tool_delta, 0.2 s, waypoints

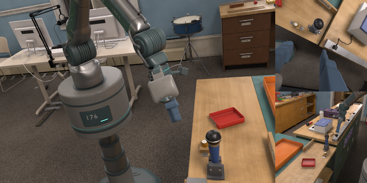R 30 470 669, 16 96 -23, -5 -22 -97, 77. Camera 751, -9 47 88, 98 19 0

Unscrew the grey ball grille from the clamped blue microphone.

R549496534515485540500
